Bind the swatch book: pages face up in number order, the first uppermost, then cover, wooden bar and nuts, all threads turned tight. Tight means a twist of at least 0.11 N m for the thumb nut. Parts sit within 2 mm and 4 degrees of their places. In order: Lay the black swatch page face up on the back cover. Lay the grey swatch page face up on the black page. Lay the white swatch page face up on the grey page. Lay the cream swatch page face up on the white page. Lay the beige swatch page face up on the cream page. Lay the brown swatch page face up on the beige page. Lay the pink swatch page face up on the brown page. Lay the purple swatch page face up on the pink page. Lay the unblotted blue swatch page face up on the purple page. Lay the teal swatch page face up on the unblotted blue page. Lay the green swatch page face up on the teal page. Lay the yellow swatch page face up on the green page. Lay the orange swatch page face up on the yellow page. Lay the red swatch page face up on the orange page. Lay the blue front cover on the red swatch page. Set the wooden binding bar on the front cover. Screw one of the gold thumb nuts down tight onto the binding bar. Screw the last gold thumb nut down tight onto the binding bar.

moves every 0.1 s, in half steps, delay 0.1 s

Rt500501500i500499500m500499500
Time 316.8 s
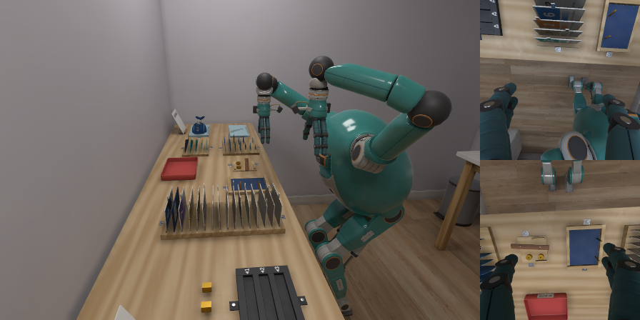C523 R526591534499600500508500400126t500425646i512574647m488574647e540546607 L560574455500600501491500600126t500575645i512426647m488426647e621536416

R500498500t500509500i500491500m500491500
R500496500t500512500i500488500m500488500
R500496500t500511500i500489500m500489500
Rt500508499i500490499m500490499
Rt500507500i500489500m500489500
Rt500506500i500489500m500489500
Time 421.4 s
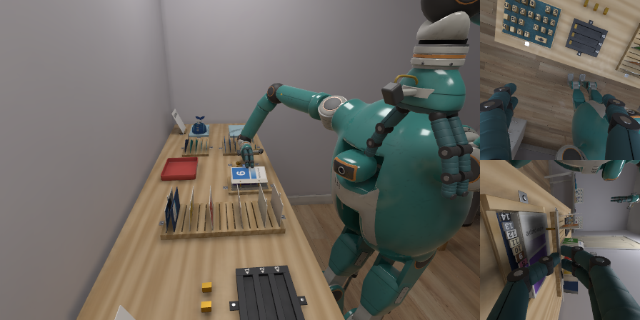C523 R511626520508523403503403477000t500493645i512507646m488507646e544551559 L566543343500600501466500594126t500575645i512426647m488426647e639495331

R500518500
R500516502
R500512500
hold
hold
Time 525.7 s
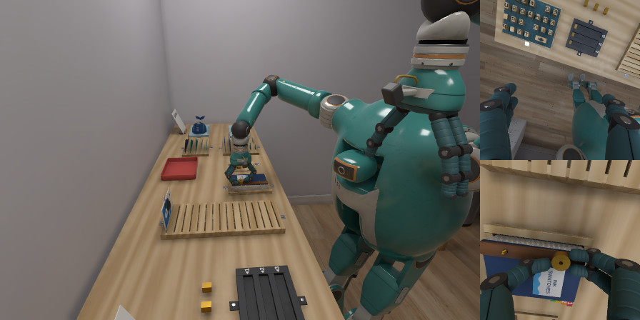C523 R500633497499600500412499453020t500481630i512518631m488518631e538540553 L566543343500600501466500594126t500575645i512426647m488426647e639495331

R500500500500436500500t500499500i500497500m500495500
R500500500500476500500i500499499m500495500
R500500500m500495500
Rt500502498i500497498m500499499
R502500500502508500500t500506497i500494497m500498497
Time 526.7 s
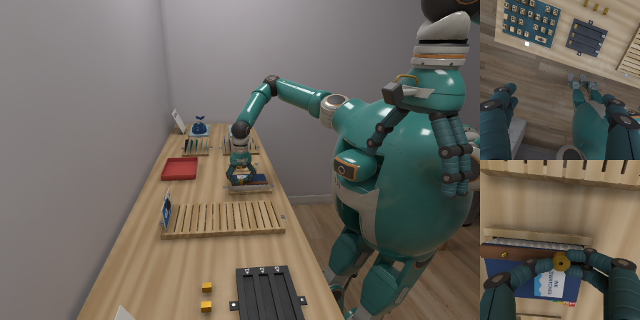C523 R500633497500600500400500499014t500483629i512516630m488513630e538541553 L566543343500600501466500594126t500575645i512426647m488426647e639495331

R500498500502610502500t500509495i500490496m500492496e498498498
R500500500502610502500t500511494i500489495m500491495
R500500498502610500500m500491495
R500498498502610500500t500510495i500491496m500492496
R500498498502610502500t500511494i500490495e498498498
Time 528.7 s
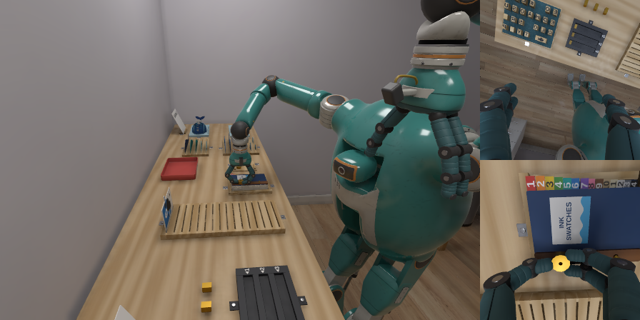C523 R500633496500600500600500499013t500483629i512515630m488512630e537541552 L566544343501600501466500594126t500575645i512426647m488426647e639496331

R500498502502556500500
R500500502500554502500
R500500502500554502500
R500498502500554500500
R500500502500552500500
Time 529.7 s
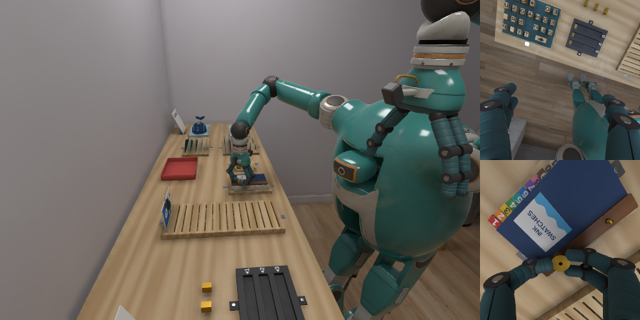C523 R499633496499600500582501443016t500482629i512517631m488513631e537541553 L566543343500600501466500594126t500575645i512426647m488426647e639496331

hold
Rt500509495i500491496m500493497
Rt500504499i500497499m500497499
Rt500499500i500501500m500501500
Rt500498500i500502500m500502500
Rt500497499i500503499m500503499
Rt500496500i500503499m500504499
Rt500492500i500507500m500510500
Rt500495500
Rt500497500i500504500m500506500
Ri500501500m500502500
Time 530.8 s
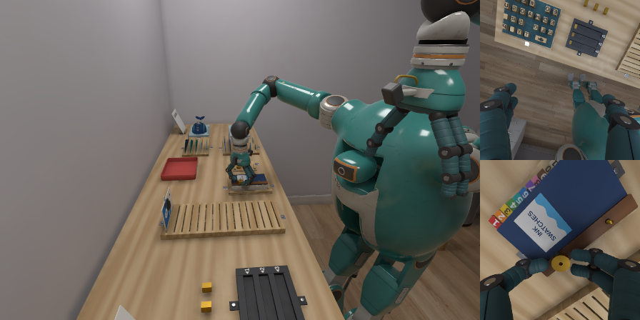C523 R499633496499600500582501443032t500475629i512524631m488524630e537541553 L566543343500600501466500594126t500575645i512426647m488426647e639496331

Rt500500501
R500498500
hold
R500496500
R500492500
R500484500
R500478502500496500500
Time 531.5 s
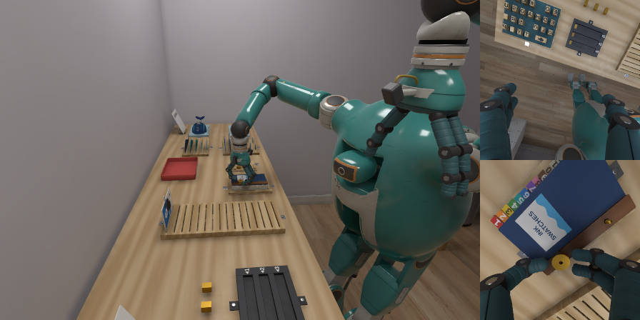C523 R499631496499600500582501443032t500475630i512524631m488524630e538540553 L566543343500600501466500594126t500575645i512426647m488426647e639496331

R500478518500470500500
R500480539500440500500
R499486555498424498500
R499492565498418498500
R500498571498416500500
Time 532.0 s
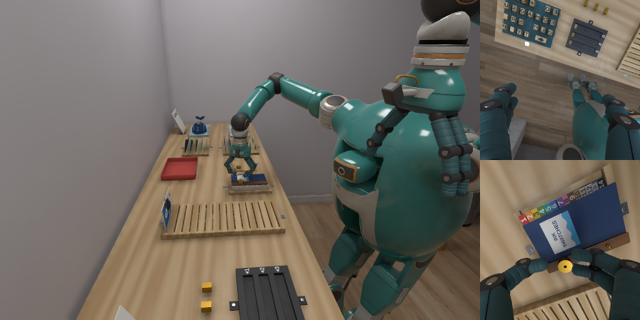C523 R499626506500600500599500486032t500475630i512524631m488524630e546537558 L566543343500600501466500594126t500575645i512426647m488426647e639496331

R499500577500416500500
R500504584500416500500
R499510589498418500500
R499516589498418500500
R499518587498416500500
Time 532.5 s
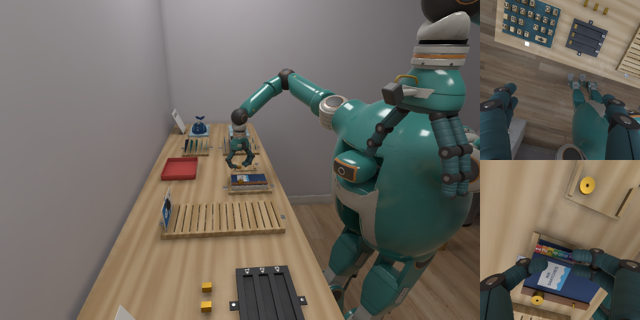C523 R499628529500600500580500560032t500475630i512524631m488524630e557534563 L566543343500600501466500594126t500575645i512426647m488426647e639496331

R500524584498416500500
R500530582498418502500
R498534571500434502500
R499536559500456500500
R500524533500476500500
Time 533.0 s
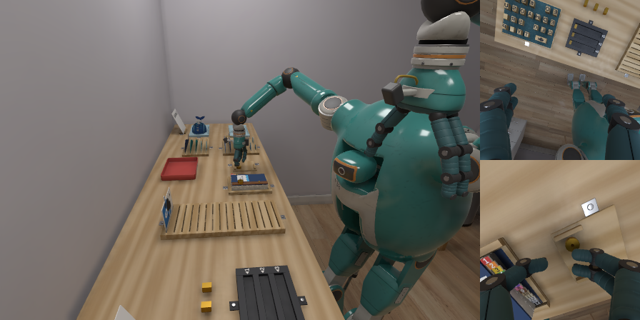C523 R499635551500600500523500597032t500475630i512524631m488524630e559534564 L566543343500600501466500594126t500575645i512426647m488426647e639496331

R500508510
hold
R500498500
R500500500
R500510498
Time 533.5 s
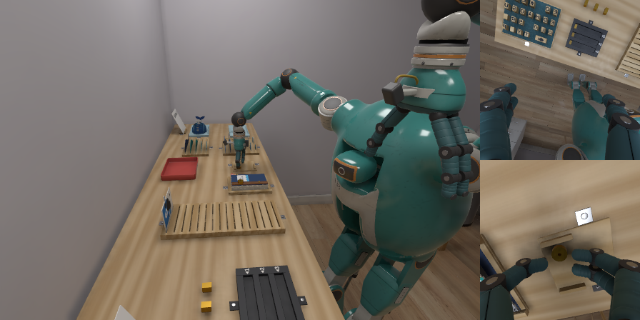C523 R499637554500600500517500599032t500475630i512524631m488524630e559534564 L566543343500600501466500594126t500575645i512426647m488426647e639496331

R501522496
R500524498
R500518500
R500510500
hold
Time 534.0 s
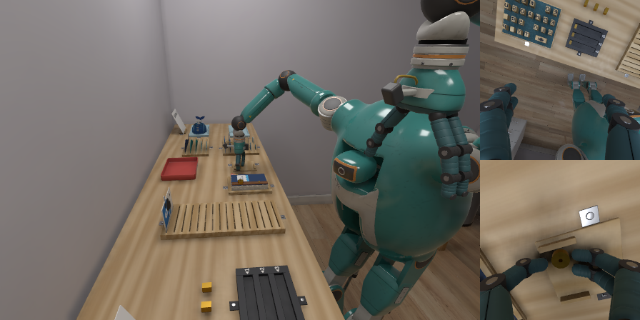C523 R499642554500600500517500599032t500475630i512524630m488524630e557536564 L566543343500600501466500594126t500575645i512426647m488426647e639496331

R500502500500498500500
Rt500504499i500497500m500497500
R500502500500500500500t500505500i500495500m500495500
hold
R500500500t500503500i500495500m500495500
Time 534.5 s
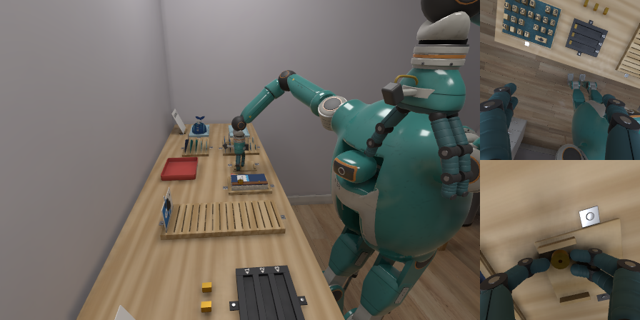C523 R499642554500600500516500599024t500479629i512520630m488520630e557536564 L566543343500600501466500594126t500575645i512426647m488426647e639496331

Rt500502500i500496500m500495500
Rt500502500i500496500
Rt500498500i500501500m500495500
Rm500495500
hold
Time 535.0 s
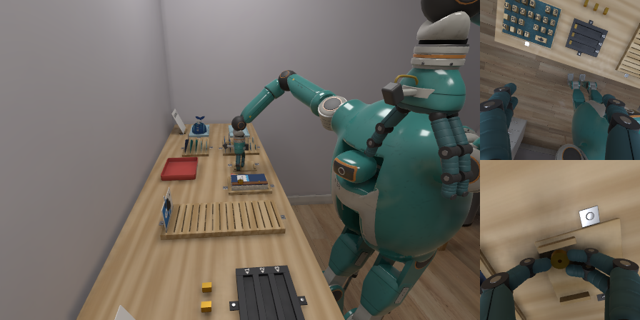C523 R499642554500600500516500599020t500479629i512518630m488513630e557536564 L566543343500600501466500594126t500575645i512426647m488426647e639496331

Rm500495500
Rm500495500
Rm500495500
Rm500495500
Rt500503500i500499500m500500499
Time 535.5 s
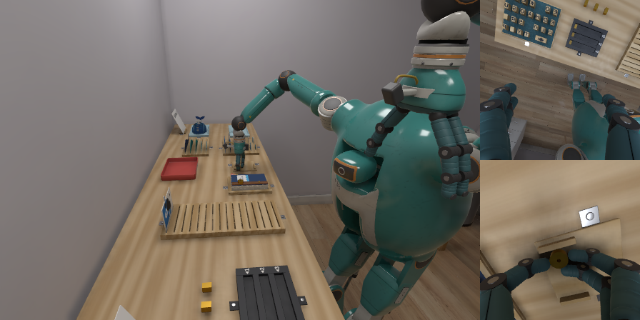C523 R499642554500600500516500599018t500478629i512519630m488507631e557536564 L566543343500600501466500594126t500575645i512426647m488426647e639496331

Rt500505499i500498500m500499499
hold
hold
R502500500i500498500
R506500499t500502499i500497499m500499500
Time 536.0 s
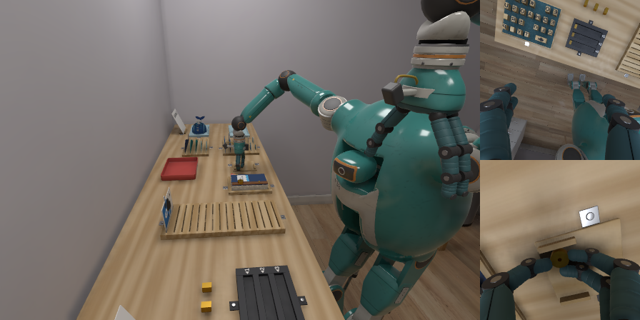C523 R499642554500600500516500599014t500482629i512518630m488506630e557536564 L566543343500600501466500594126t500575645i512426647m488426647e639496331

R511500498t500503499
R511500498
Rt500501500i500499500
Rt500499500i500501500m500501500
Rt500497500i500502500m500503500
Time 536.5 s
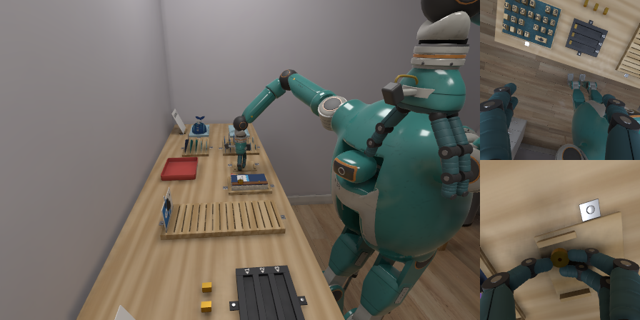C523 R501642553500600500516500599014t500482629i512518631m488506630e558535564 L566543343500600501466500594126t500575645i512426647m488426647e639496331

Rt500496500i500504500m500504500
Rt500495500i500505500m500505500
Rt500495500i500507500m500515500
Rt500497500i500506500
hold
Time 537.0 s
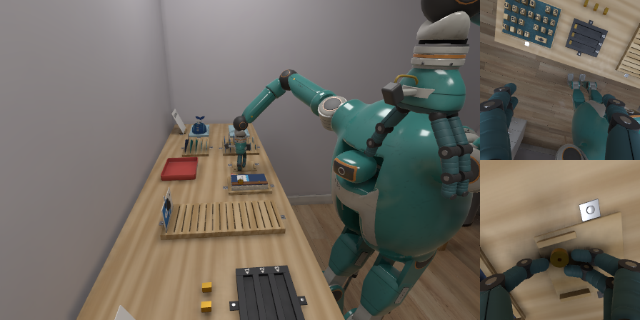C523 R501642553500600500516500599029t500475629i512525630m488519630e558535564 L566543343500600501466500594126t500575645i512426647m488426647e639496331

Ri500503500
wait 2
Ri500502501m500501501
hold
Ri500501501
hold
R496500501
R491500502500502500500
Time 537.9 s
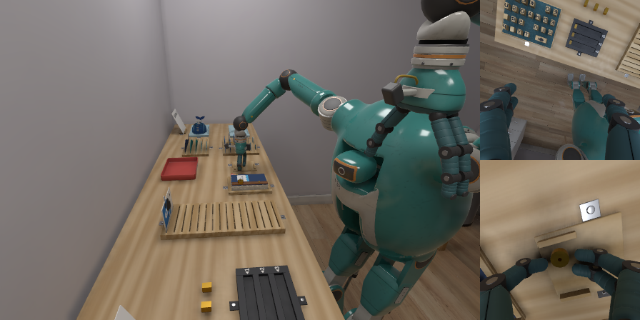C523 R501642553500600500516500599034t500475629i512528631m488524631e558535564 L566543343500600501466500594126t500575645i512426647m488426647e639496331

R492502500
Rt500503500i500497500m500496500
Rt500504500i500495500m500495500
Rt500504500m500495500
Ri500495500m500495500
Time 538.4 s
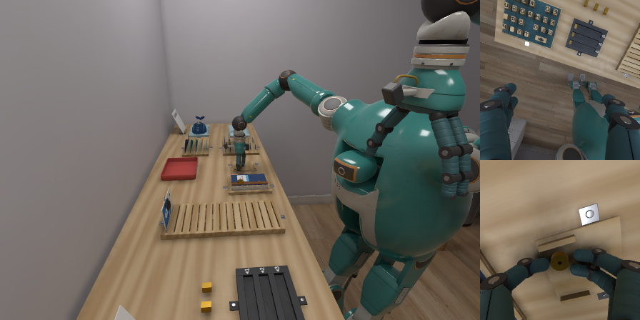C523 R500642554500600500517500599027t500478629i512524630m488520631e557536564 L566543343500600501466500594126t500575645i512426647m488426647e639496331

Rt500502500i500495500m500495500
Rt500502500i500495500m500495500
Rt500502500i500495500m500495500
Rt500498500i500495500m500499500
Ri500495500
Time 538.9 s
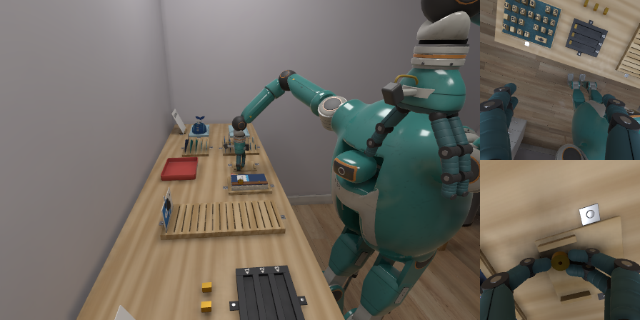C523 R500642553500600500517500599019t500480630i512517630m488515631e557536564 L566543343500600501466500594126t500575645i512426647m488426647e639496331

Ri500495501
Ri500495500m500501500
Rt500503499i500500499m500498499
Rt500506498i500500499m500497499
Rt500507497i500499498m500496498
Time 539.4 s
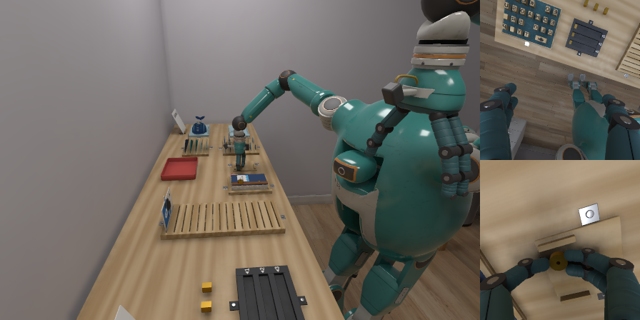C523 R500642553500600500517500599018t500479629i512515630m488514630e557536564 L566543343500600501466500594126t500575645i512426647m488426647e639496331

Rt500504499i500498499
R500490500t500504499i500496499m500496499
R500476498500496500500t500503500i500497499m500497499
R503460486500470500500
R507450473500440500500t500503499
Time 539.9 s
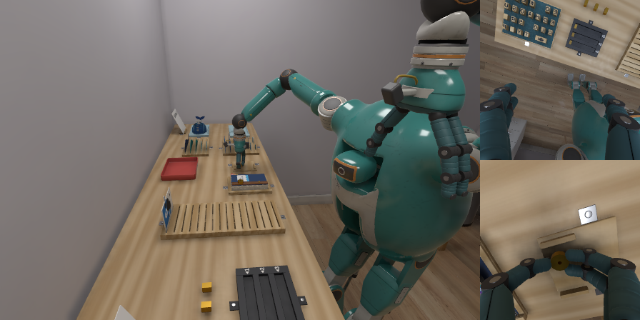C523 R500637552500600500507500600017t500480630i512515631m488514631e559534564 L566543343500600500466500594126t500575645i512426647m488426647e639496331

R513456464498422500500
R515468456498414500500
R516476450498410500500t500504498i500496498m500496498
R517480446498410500500
R518484440498412500500t500505498
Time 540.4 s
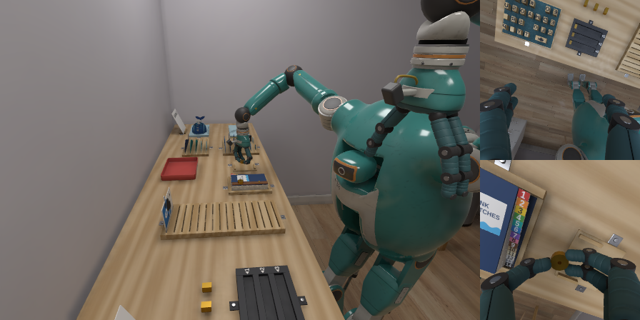C523 R504628540500600500433500574017t500481629i512515631m488514631e563531565 L566543343500600501466500594126t500575645i512426647m488426647e639496331

R521488437500412500500
R521492433498410500500t500504498
R521496433498410500500
R521498433498412500500
R521500433498412500500
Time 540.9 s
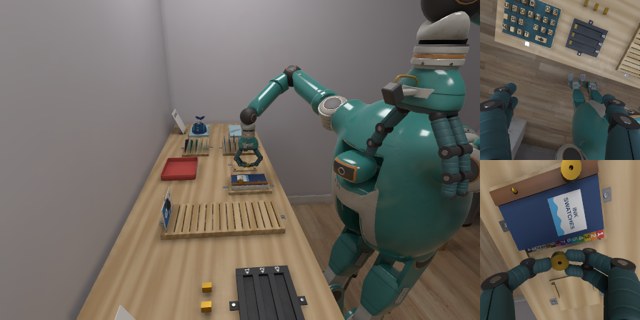C523 R510626521500600500400500498017t500481629i512515631m488514631e560532564 L566543343500600500466500594126t500575645i512426647m488426647e639496331

R521504437498412500500
R520506439498412500500
R520510441498422500500
R519512445500438500500
R511508464500464500500t500503499
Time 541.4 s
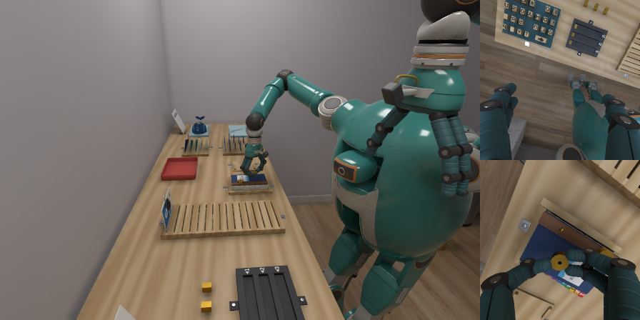C523 R515628504500600500429500430017t500481629i512515631m488514631e551537561 L566543343500600500466500594126t500575645i512426647m488426647e639496331

hold
R500500498
Ri500497498
hold
R508504491
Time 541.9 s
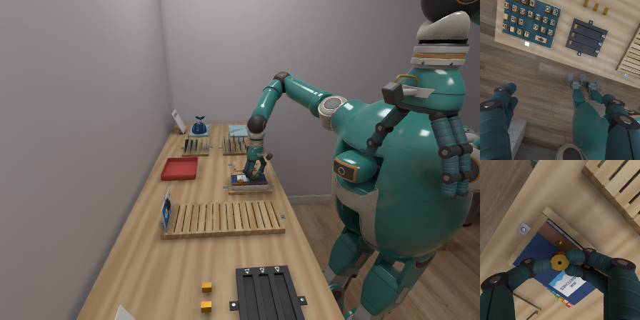C523 R516629502500600500433499426017t500481629i512515630m488514631e550538561 L566543343500600500466500594126t500575645i512426647m488426647e639496331

R518506483
R518506483
R513506488
R507508493
R502508498
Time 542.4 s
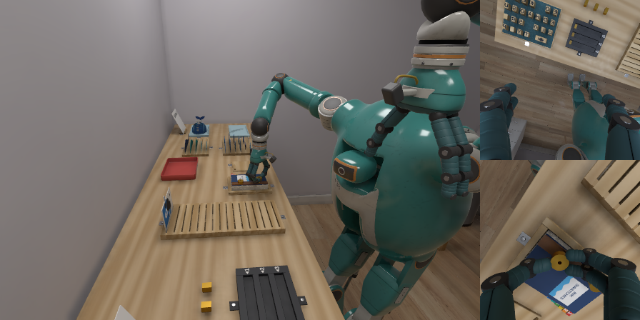C523 R519631498500600500433499426017t500481629i512515630m488514631e548539560 L566543343500600501466500594126t500575645i512426647m488426647e639496331

R500508500
R500506500
R500504500
hold
hold
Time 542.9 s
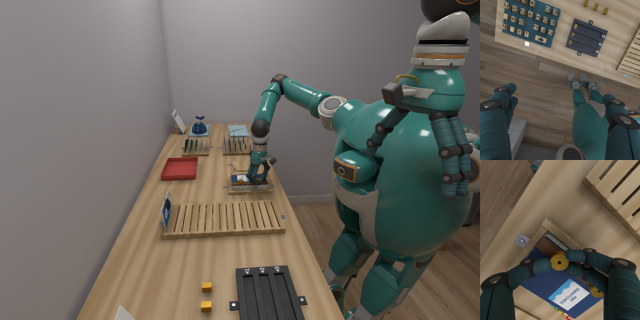C523 R519632498500600500433499426017t500480630i512515630m488514630e547540560 L566543343500600501466500594126t500575645i512426647m488426647e639496331

R502500502502546500500i500496499
R502500502502592500500
R502500502500608500500t500504498
R502500502500610500500t500505498i500495498m500495497
R504500503502612500500t500506497
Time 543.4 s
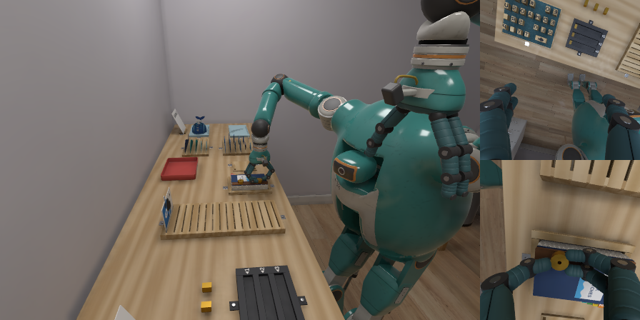C523 R520632499500600500400500493017t500480630i512515630m488513630e548540560 L566543343500600501466500594126t500575645i512426647m488426647e639496331

R504500503502612500500i500494497m500494497
R504500501502610500500
R504500501502610500500
R504500501500610500500
R504498499500610500500
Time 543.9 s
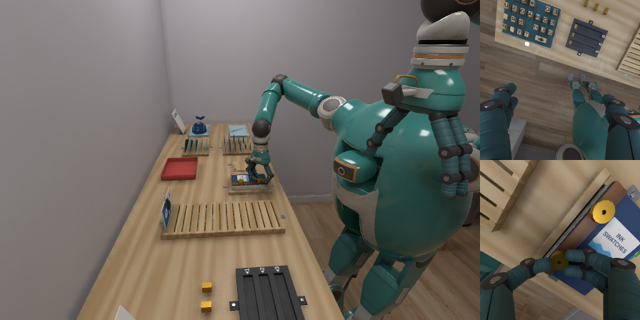C523 R520632499500600500444500583016t500481629i512515630m488512630e548540560 L566543343500600501466500594126t500575645i512426647m488426647e639496331

R502498498502612500500
R502500498502612500500e496496497
R502500498500610500500
R500500498500610500500
R500500498502612500500
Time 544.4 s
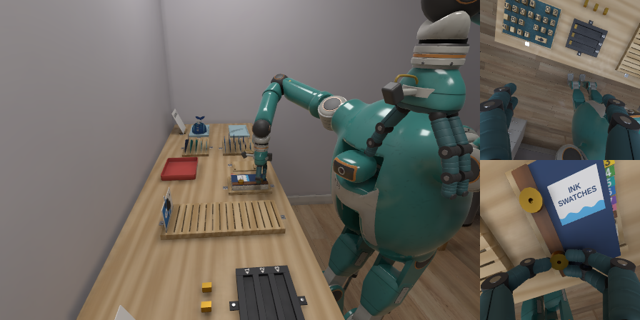C523 R521632498500600500544500590016t500480629i512515630m488512630e548540560 L566543343500600501466500594126t500575645i512426647m488426647e639495331

R500498498502612500500
R498500498502610500500
R498500498502610502500
R498498498502610502500
R498500500500610500500
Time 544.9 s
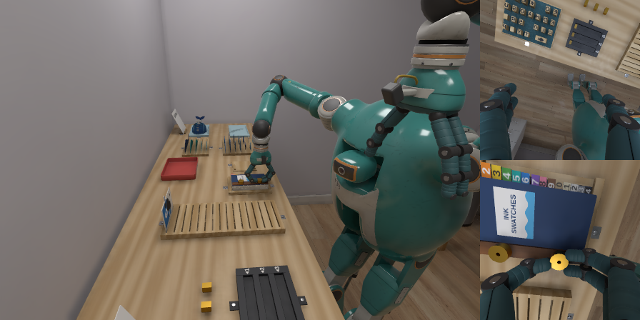C523 R521632497500600500600500506016t500480629i512515630m488512630e547541560 L566543343500600501466500594126t500575645i512426647m488426647e639495331

R498500500500612500500m500497498
R498500500502612500500t500505498i500495498m500498499e496496497
R498500500502610500500t500506498m500497499 Le500502500
R498500502502610502500t500505498i500496498m500498499
R500500502502610500500t500501499i500498499m500499499
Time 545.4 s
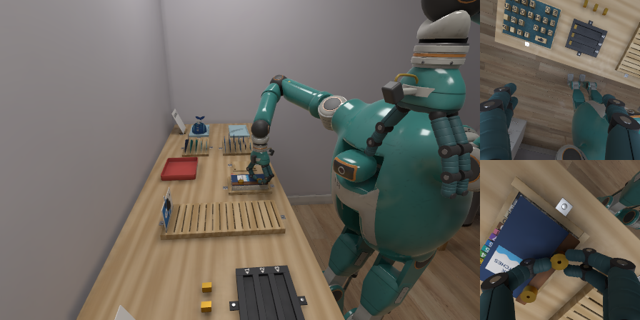C523 R520632497500600500555500416016t500480630i512515631m488512630e547541560 L566544343501600501466500594126t500575645i512426647m488426647e639496331

R500500502502596500500t500499500i500501500m500501500
R500500502500516500500t500498500i500502500m500502500
R500500500498432500500t500497500i500504500m500503500
R502498500498394500500t500496500m500503500
R502498500498388500500t500498500
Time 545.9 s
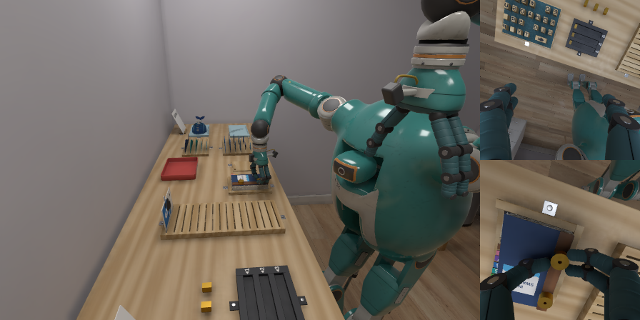C523 R520632498500600500560500420022t500477630i512518631m488515630e547541560 L566543343500600501466500594126t500575645i512426647m488426647e639496331

R502498500498388500500i500502500m500505500
R500498500498386500500t500501500
R500498500500386500500e497494495
R500500500500388500500t500502500
R500498498498388500500
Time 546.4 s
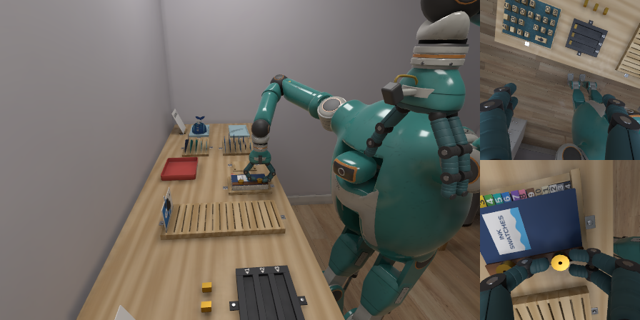C523 R520632498500600500599500515026t500477630i512520631m488520630e547541559 L566544343500600501466500594126t500575645i512426647m488426647e639497330

R500498500498388500500
R502502500498388500500
R502500500498386500500
R502500500498386500500
R502500500498388500500
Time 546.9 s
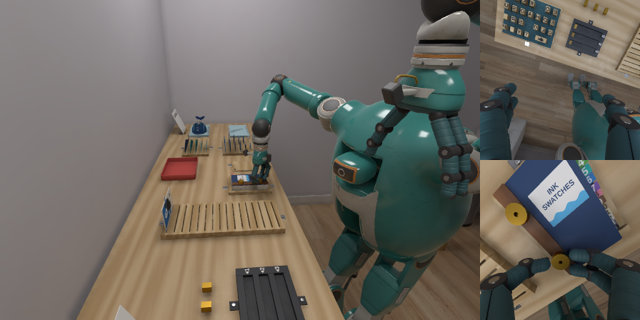C523 R520632498500600500534500594025t500478630i512520631m488520630e547540560 L566543343500600501466500594126t500575645i512426647m488426647e639497330

R502500502498388500500
R502500502500386500500
R502500502500386500500
R500500500498388498500
R500500500498388498500
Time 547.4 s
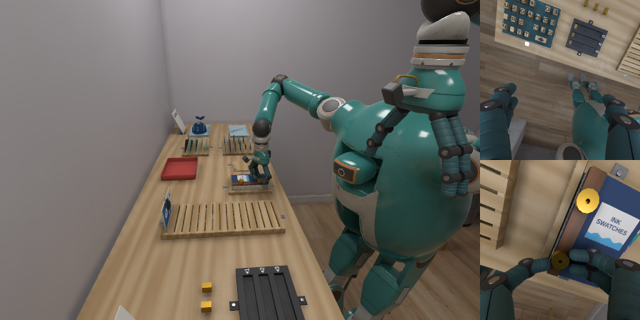C523 R521632498500600500434500575025t500478630i512520631m488520630e548541560 L566543343500600501466500594126t500575645i512426647m488426647e639497330

R500500502498386500500e499492496
R500502502498386500500
R498500502498388500500t500504500i500495500m500496501
R500504502498388500500t500505500
R498502502498388500500t500505500i500495500m500495500
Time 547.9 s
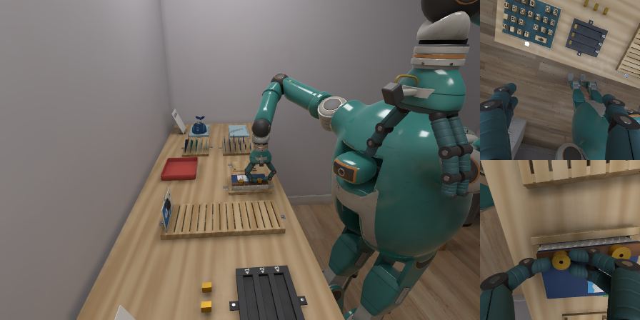C523 R521632498500600500403500477020t500481630i512518631m488518631e548540560 L566543343500600501466500594126t500575645i512426647m488426647e639496331

R498502500500386500500t500499500i500500499m500495500
R498500500500402500500m500495500
R500500500500482500500t500499499i500499499m500500499
R502500500500568500500t500503498i500497499m500500499
R502500500502606500500t500505498i500495499m500497498
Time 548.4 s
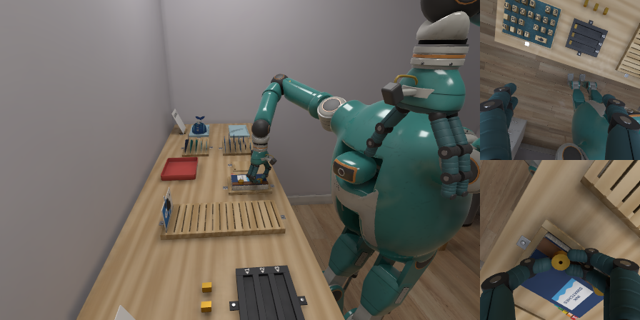C523 R520632498500600500417500444018t500481629i512517630m488515631e548540560 L566543343500600501466500594126t500575645i512426647m488426647e639496331

R502500500502612500500i500496499m500497499
R502500500502612500500i500496498m500496498
R502500500502614500500t500504498i500495498m500496498
R502500498502614500500m500495498
R502500498500614502500t500505497i500494497m500495497
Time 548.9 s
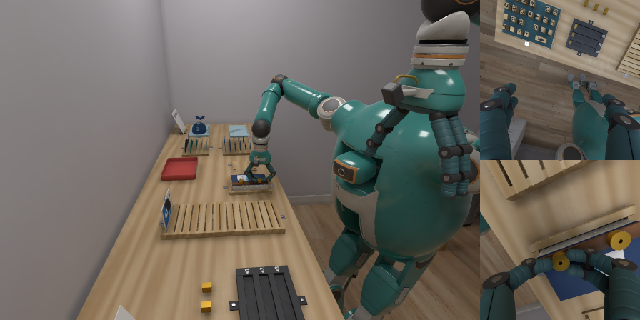C523 R520632498500600500411500546016t500482629i512517631m488515631e547541560 L566543343500600501466500594126t500575645i512426647m488426647e639496331

R502500498500612502500
R502500498502612500500e496498497
R500500498502614500500t500505498
R500500498500614500500
R500500498500612500500
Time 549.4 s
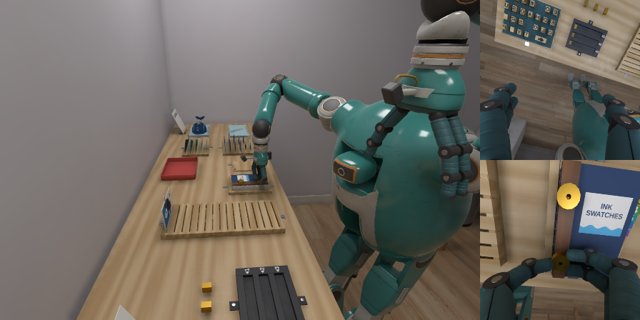C523 R520632498500600500498500600016t500483629i512517630m488514630e547541560 L566543343500600501466500594126t500575645i512426647m488426647e639496331

R500500498502612500500
R498500498502614500500
R498498498502614500500
R498498500502612502500
R498500500502612502500e498494498
